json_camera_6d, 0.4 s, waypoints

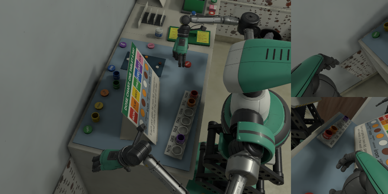R 207 -200 1518, 6 63 77, -24 76 -60, 50, tips 15 14 124, 24 79 125, 6 79 125, -10 40 66, -21 39 60. L -120 254 1011, -2 61 79, 97 21 -14, 96, tips 15 12 123, 21 -106 124, 4 -106 125, -13 -107 122, -28 -104 102. Base. Camera 1172, 2 -61 -79
{"right": {"position": [0.207, -0.200, 1.518], "rotation": [0.968, 0.156, -0.196, -0.244, 0.761, -0.601], "gripper": 0.050, "thumb": [0.015, 0.014, 0.124], "index": [0.024, 0.079, 0.125], "middle": [0.006, 0.079, 0.125], "ring": [-0.010, 0.040, 0.066], "little": [-0.021, 0.039, 0.060]}, "left": {"position": [-0.120, 0.254, 1.011], "rotation": [0.248, -0.766, 0.592, 0.968, 0.209, -0.135], "gripper": 0.096, "thumb": [0.015, 0.012, 0.123], "index": [0.021, -0.106, 0.124], "middle": [0.004, -0.106, 0.125], "ring": [-0.013, -0.107, 0.122], "little": [-0.028, -0.104, 0.102]}, "base": [0.000, 0.000, 0.000]}

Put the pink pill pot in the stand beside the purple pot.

{"right": {"position": [0.194, -0.282, 1.593], "rotation": [0.842, 0.436, -0.317, -0.538, 0.663, -0.520], "gripper": 0.050, "thumb": [0.015, 0.014, 0.124], "index": [0.024, 0.079, 0.125], "middle": [0.006, 0.079, 0.125], "ring": [-0.010, 0.040, 0.066], "little": [-0.021, 0.039, 0.060]}, "left": {"position": [-0.120, 0.254, 1.011], "rotation": [0.248, -0.766, 0.593, 0.968, 0.209, -0.135], "gripper": 0.096, "thumb": [0.015, 0.012, 0.123], "index": [0.021, -0.106, 0.124], "middle": [0.004, -0.106, 0.125], "ring": [-0.013, -0.107, 0.122], "little": [-0.028, -0.104, 0.102]}, "base": [0.000, 0.000, 0.000]}
